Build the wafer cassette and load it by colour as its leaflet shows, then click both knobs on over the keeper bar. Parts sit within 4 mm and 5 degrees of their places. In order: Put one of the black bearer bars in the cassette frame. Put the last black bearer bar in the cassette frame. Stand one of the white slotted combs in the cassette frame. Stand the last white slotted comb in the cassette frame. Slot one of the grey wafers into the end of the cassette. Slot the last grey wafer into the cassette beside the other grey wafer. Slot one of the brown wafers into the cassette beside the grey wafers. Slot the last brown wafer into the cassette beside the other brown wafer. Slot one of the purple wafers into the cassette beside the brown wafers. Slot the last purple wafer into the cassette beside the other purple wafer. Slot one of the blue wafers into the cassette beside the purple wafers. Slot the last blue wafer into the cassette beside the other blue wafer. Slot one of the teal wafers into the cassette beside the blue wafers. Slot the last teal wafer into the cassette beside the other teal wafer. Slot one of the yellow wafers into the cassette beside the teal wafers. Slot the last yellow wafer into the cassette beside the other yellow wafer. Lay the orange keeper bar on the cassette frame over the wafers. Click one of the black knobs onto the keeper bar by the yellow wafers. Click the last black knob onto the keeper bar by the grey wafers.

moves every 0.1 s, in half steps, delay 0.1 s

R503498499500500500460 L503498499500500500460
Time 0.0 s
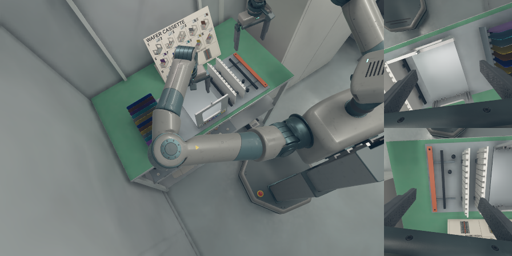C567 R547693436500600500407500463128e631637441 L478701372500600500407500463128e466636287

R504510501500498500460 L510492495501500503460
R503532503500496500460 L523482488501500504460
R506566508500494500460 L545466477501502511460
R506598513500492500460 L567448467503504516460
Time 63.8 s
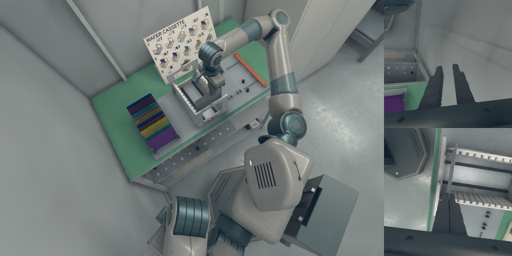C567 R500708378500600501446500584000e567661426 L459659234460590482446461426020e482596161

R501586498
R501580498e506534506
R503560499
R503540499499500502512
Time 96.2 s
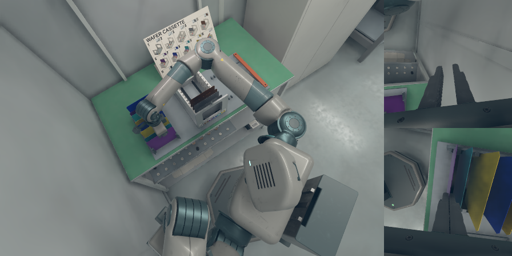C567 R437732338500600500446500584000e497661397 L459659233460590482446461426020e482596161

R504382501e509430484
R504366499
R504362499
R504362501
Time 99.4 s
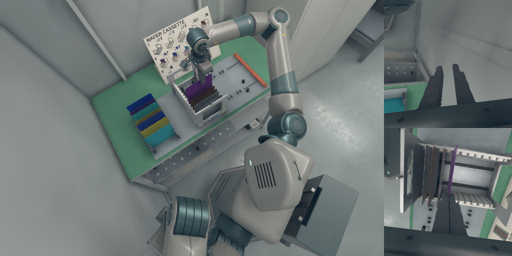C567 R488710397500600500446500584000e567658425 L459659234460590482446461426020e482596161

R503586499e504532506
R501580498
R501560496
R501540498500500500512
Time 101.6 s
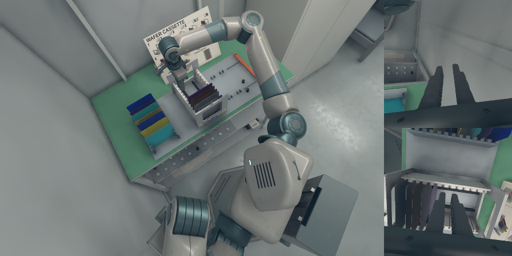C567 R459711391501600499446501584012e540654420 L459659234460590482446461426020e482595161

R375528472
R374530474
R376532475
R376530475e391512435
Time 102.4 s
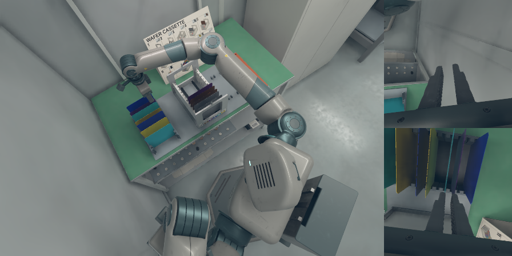C567 R417721381501600499446501584012e502658401 L459659233460590482446461426020e482596161

R460510493
R482504496
R496500499501500503500
hold
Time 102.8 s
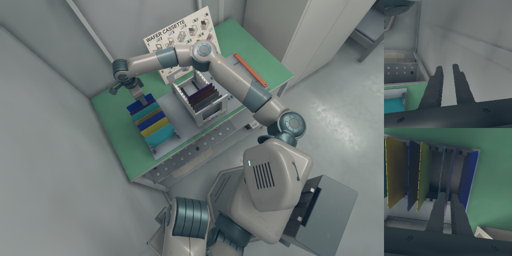C567 R410723380501600500446501584012e494660394 L459659233460590482446461426020e482596160

hold
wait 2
R504498501
R503498503
hold
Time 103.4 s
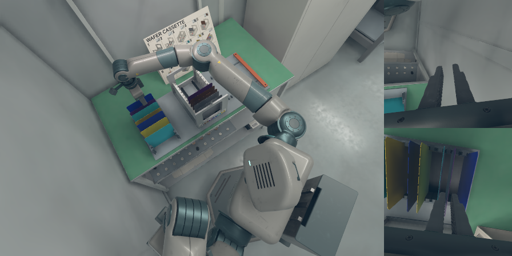C567 R410723380500600500446500584012e494660394 L459659233460590482446461426020e482596160

R504498501
hold
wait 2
R502508501
R502522501
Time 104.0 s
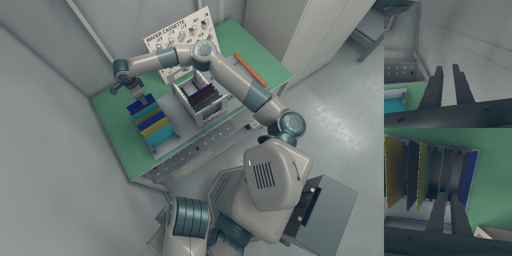C567 R410723380500600500446500584012e494660394 L459659233460590482446461426020e482596161

R504538499
R505546497
R505544497
R505538497
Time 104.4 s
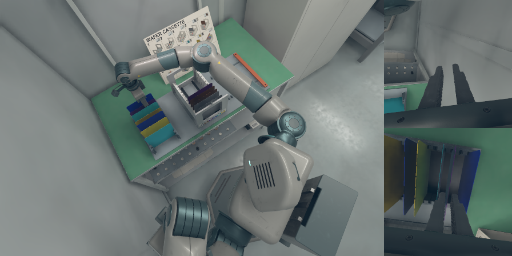C567 R410728380500600500446500584012e494663395 L459659233460590482446461426020e482596160

R503524497
hold
hold
R503498499500500500488
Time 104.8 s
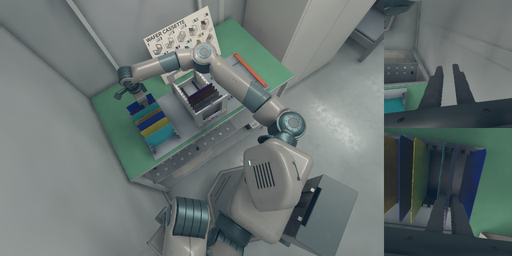C567 R410733380500600500446500584012e494666396 L459659233460590482446461426020e482596160

hold
hold
R504498501
R504496501
R504480501
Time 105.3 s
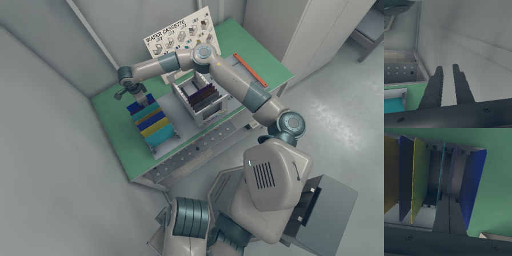C567 R410733380500600500446500584000e494666396 L459659233460590482446461426020e482596160

R503458499
R503422499
R503390499
R503370499
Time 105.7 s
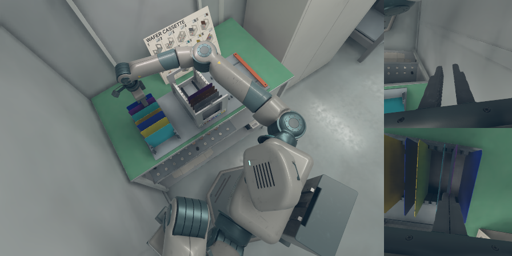C567 R410725380500600500446500584000e494663395 L459659233460590482446461426020e482596160

R508366502
R532384517
R562410537
R592446555
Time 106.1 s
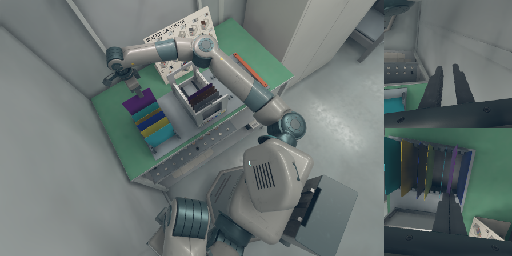C567 R413705381500600500446500584000e495652392 L459659233460590482446461426020e482596161

R609472567
R618490572
R620496570e611502574
R625498561e617500567
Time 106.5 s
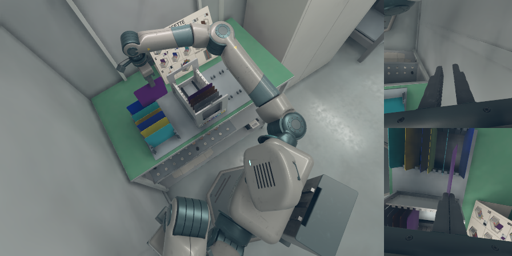C567 R430700392500600500446499584000e510649404 L459659234460590482446461426020e482596161

R629498550
R634498533
R637498517
R641500506
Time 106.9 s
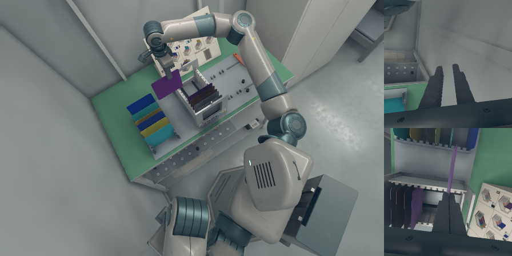C567 R451700401499600500446499584000e531649415 L459659233460590482446461426020e482596160

R641500499
R640500497
R633502497
R604514496e592518515
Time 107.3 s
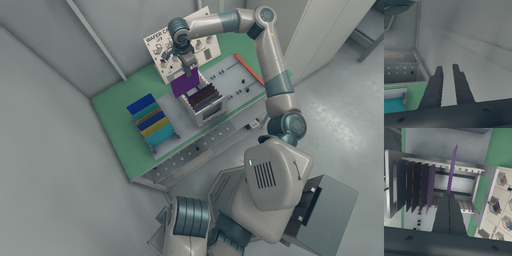C567 R474700401499600501446499584000e552652422 L459659234460590482446461426020e482596161

R568524497
R535522497
hold
hold
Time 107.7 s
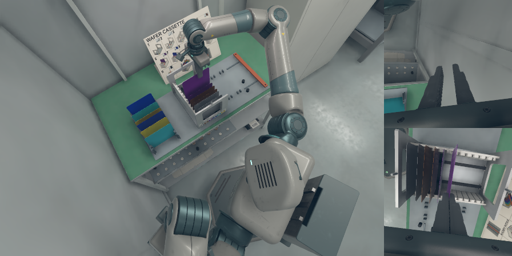C567 R486703402500600500446500584000e565655425 L459659234460590482446461426020e482595161

hold
hold
hold
hold
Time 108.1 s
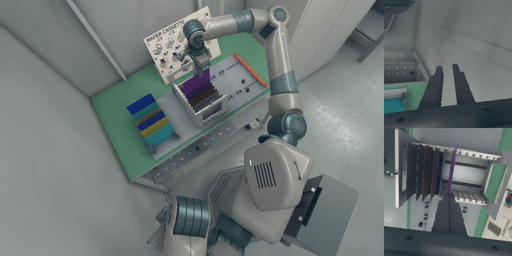C567 R486704401500600500446500584000e565655425 L459659234460590482446461426020e482595161

hold
R499498496
hold
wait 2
R501508498
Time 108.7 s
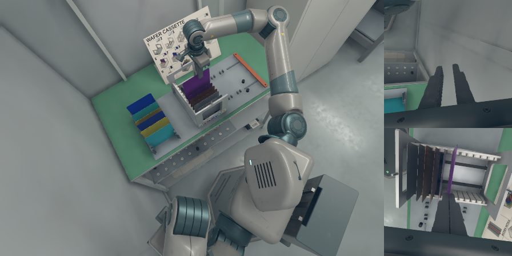C567 R486704401500600500446500584000e565655425 L459659234460590482446461426020e482595161

R501522498
R503536499
R503548499
R503566499
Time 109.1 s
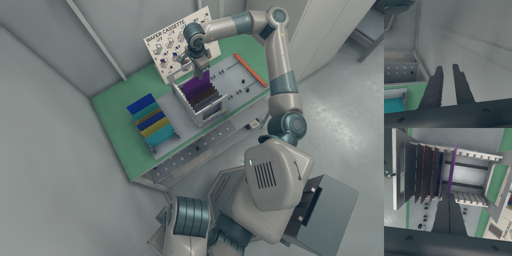C567 R486707401500600500446500584000e565657425 L459659234460590482446461426020e482595161

R501582498
R501588496
R501580498e504530506
R503560499
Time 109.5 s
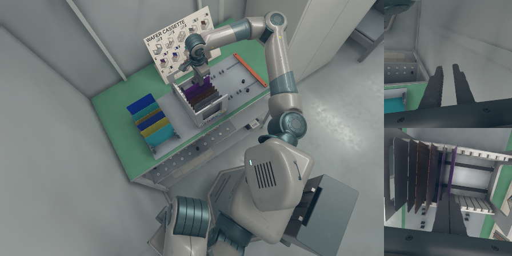C567 R486720401500600500446500584000e566663426 L459659234460590482446461426020e482595161

R503538499499500502512
R501520496
R501508496
hold
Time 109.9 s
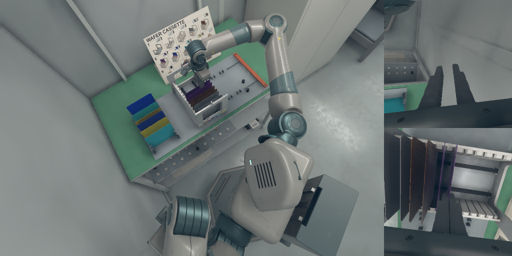C567 R486728401500600500446500584000e567666427 L459659234460590482446461426020e482595161

hold
hold
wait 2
R501480498
R501458498
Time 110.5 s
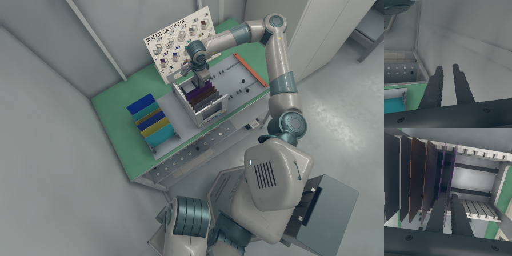C567 R486728401500600500446500584012e567666427 L459659234460590482446461426020e482595161

R501424498
R496400494
R476390482e460446487
R452400468e434442483
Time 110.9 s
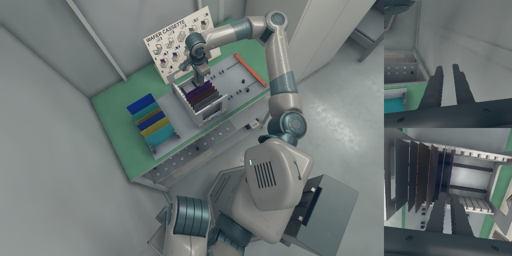C567 R485718401499600500446500584012e566662426 L459659234460590482446461426020e482595161

R426432451e408446479
R405464438
R394488432
R391502429
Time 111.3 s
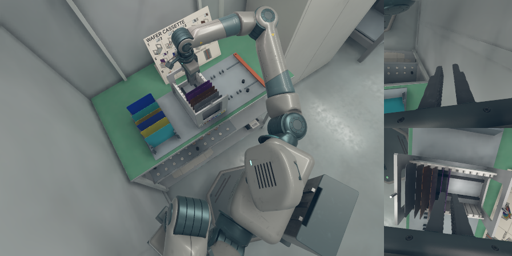C567 R472705393500600500446500584012e553653423 L459659234459590482446461426020e482595161

R392516431
R392526431
R396536433e388504457
R396542433
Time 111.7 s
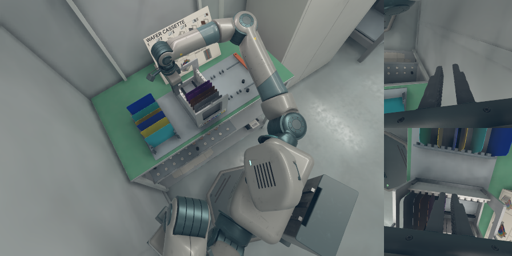C567 R454708381500600500446501584012e533652417 L459659233460590482446461426020e482595161

R397546435
R397548435
R399546436
R402546439
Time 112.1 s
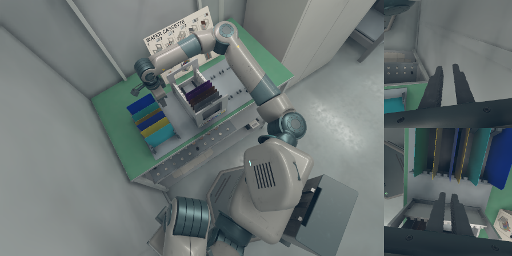C567 R436716370501600500446501584012e514654409 L459659233460590482446461426020e482596161

R418538448501500503500
R441528462
R467514479
hold
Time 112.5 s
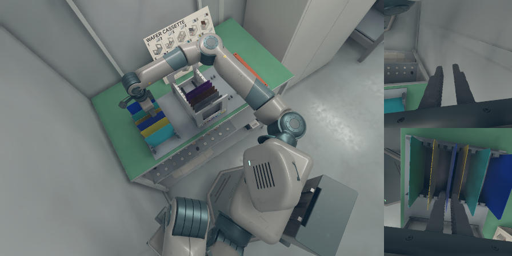C567 R424722362501600500446500584012e500657399 L459659233460590482446461426020e482596161

hold
hold
hold
hold
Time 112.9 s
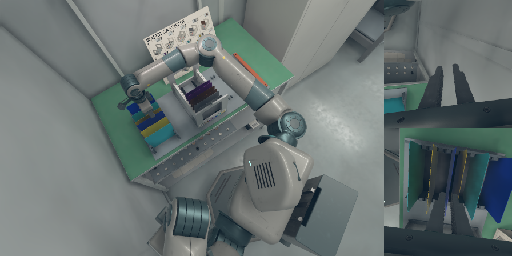C567 R422723361500600500446500584012e498658398 L459659233460590482446461426020e482596161

hold
hold
R504498501
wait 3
R502510501
R504522501
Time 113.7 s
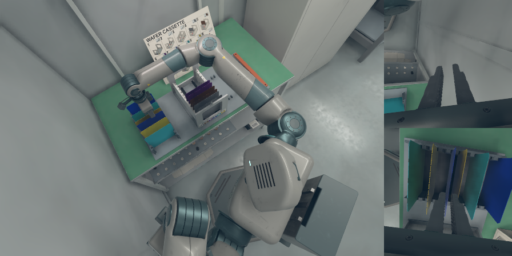C567 R422723361500600500446500584012e499658398 L459659233460590482446461426020e482596161

R504538501
R504544499
R504544499
R505538497
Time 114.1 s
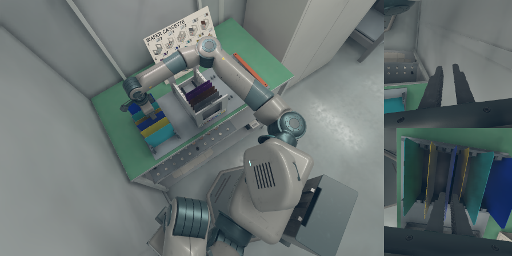C567 R422729361500600500446500584012e499661399 L459659233460590482446461426020e482596161

R503524497500500500500
hold
hold
R502498501500500500488
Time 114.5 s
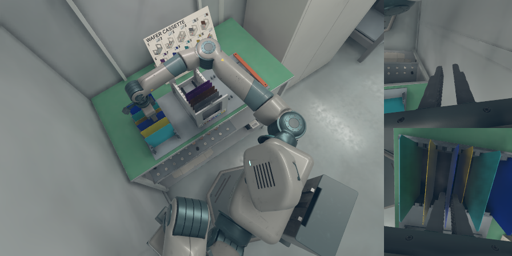C567 R422733361500600500447500584012e498664399 L459659233460590482446461426020e482596161

hold
hold
hold
R503496499
R503478499e499484496
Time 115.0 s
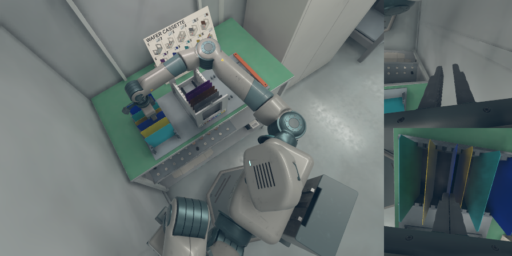C567 R422733361500600500447500585000e498664399 L459659233460590482446461426020e482596161

R503454499
R502416501
R504384501
R506364502
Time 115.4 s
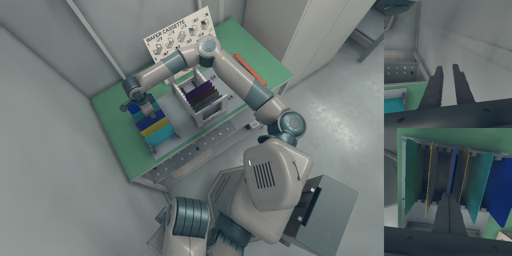C567 R422725361500600500446500584000e498660398 L459659233460590482446461426020e482596161

R511360506
R535376522
R564402544
R592438567
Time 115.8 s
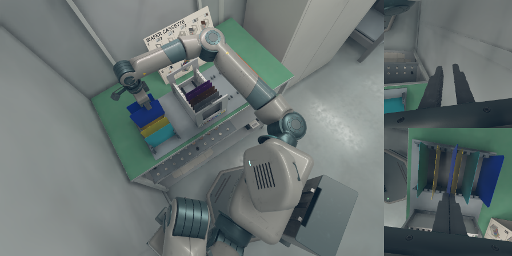C567 R425703363500600500447500584000e501648397 L459659233460590482446461426020e482596161

R609470579e601488566
R617488586e612500570
R619496587e615508567
R619498587e617514561
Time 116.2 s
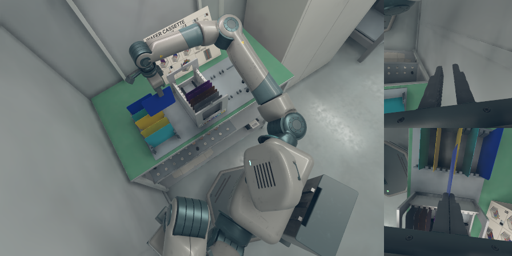C567 R440697375499600500446499584000e517645407 L459659233460590482446461426020e482596161

R618498584
R618502584
R618506582
R619516580
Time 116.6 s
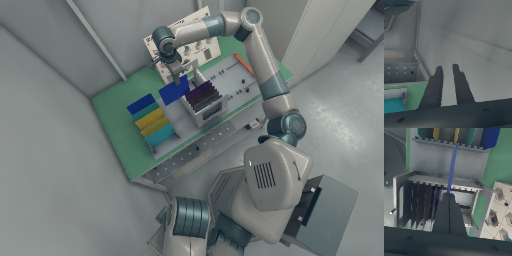C567 R461697391499600500446499584000e538648417 L459659233460590482446461426020e482596161

R615526575
R596530560e598532523
R573528542
R543516522
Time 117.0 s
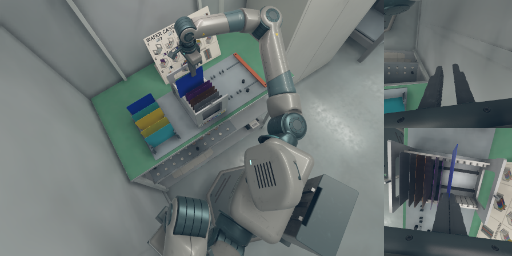C567 R479702404499600500447500585000e557654424 L459659234460590482446461426020e482596161

R520508509
hold
hold
hold
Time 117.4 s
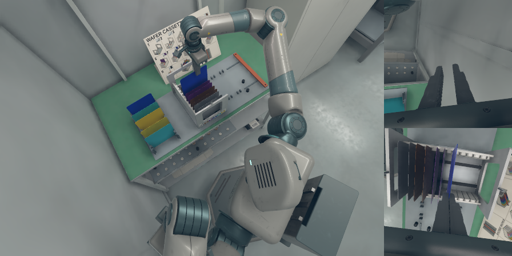C567 R483704406500600500446500584000e563656425 L459659234460590482446461426020e482595161

hold
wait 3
R499498496
hold
hold
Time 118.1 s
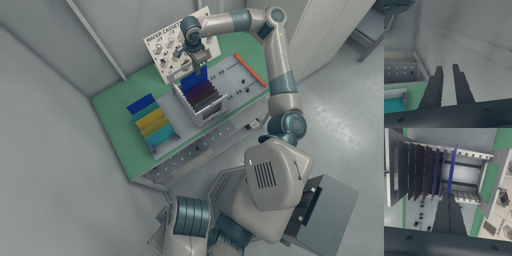C567 R483704406500600500447500585000e563656425 L459659234460590482446461426020e482595161

hold
R501508498
R501520498
R503536499
R503548499
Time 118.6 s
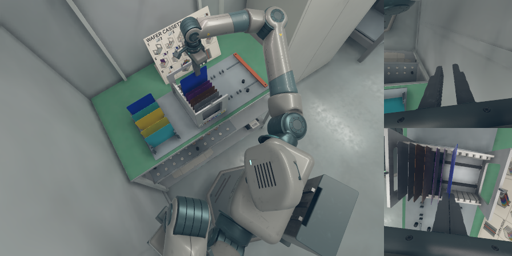C567 R483704406500600500446500584000e563657425 L459659234460590482446461426020e482595161

R503566499
R501582498
R501586498e506532506
R501580498
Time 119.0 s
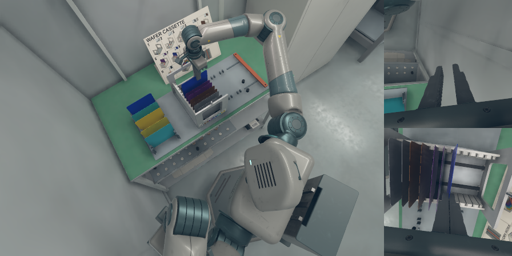C567 R483715406500600500447500585000e564662426 L459659234460590482446461426020e482595161

R503560497
R503540497500500500512
hold
R501508498
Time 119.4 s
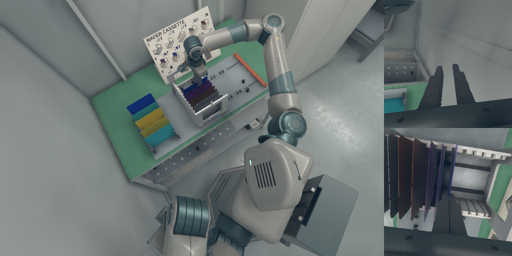C567 R483726406500600500447500584000e564666427 L459659234460590482446461426020e482596161

hold
hold
hold
R501480498
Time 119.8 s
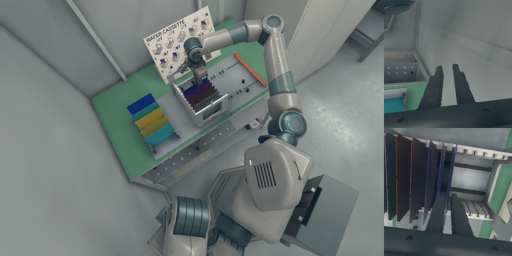C567 R483728406500600500447500585012e564666427 L459659234460590482446461426020e482596161

R501458498
R499424497
R491402495
R459412489
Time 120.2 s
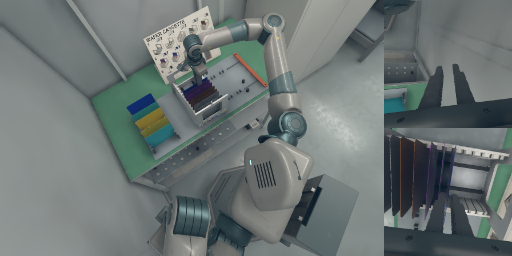C567 R483725406500600500447500585012e564664426 L459659234460590482446461426020e482596161

R422438481
R392470476e389468479
R376488473e378474473
R373496471
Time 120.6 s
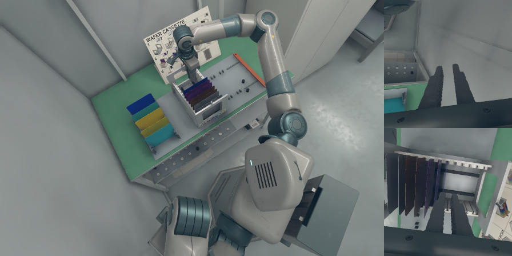C567 R472711404500600500447501585012e553658424 L459659234459590482446461426020e482595161

R375502472
R375510472
R375520472
R374528474
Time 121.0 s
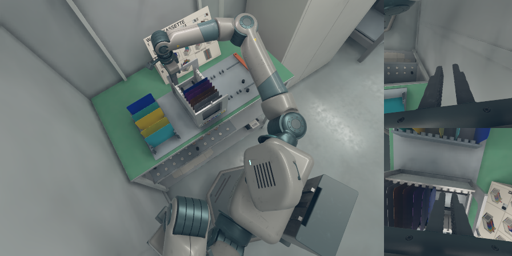C567 R451711399501600500447501585012e532656418 L459659234459590482446461426020e482595161

R376530475
R376532475
R376532475
R378532475
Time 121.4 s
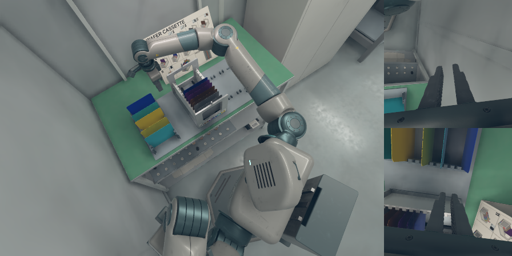C567 R429716395501600499447501585012e512658408 L459659234460590482446461426020e482595161

R382530476
R402524479
R427518485
R461510492
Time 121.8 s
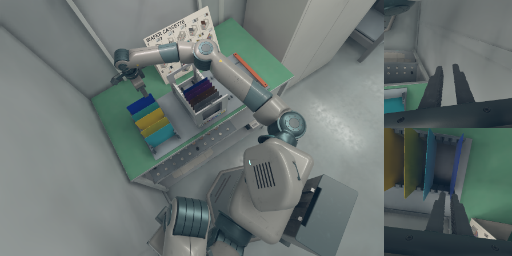C567 R409721390502600499447502584012e493662394 L459659233460590482446461426020e482595161

hold
R497500501
hold
hold
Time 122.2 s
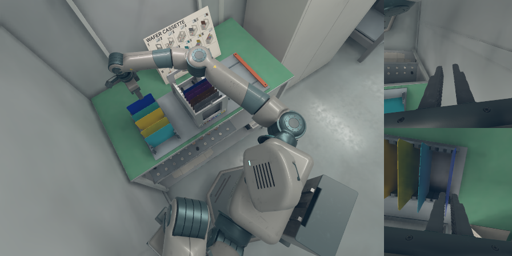C567 R404723389501600500447501585012e489663389 L459659233460590482446461426020e482595160

hold
hold
hold
R506500502
hold
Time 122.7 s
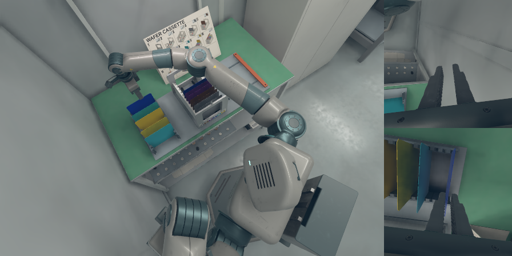C567 R404723389500600500447500585012e489663389 L459659233460590482446461426020e482595160

hold
hold
R502498501
hold
hold
